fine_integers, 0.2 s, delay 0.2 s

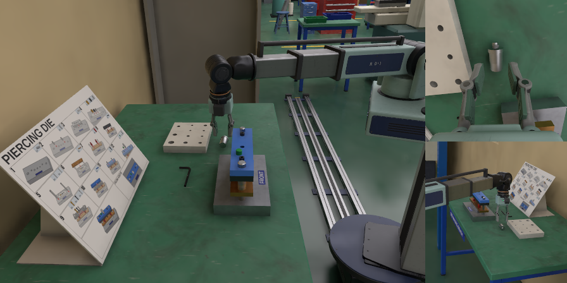R 588 418 59, 4 -17 -98, -97 -24 0, 38. Base. Camera 175 1352 556, 39 -80 -46, -91 -42 -4
58755,41794,5929,23786,-18687,2058,3762,0,0,0

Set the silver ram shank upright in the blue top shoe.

58748,41832,2018,23871,-18587,2066,3761,0,2,0
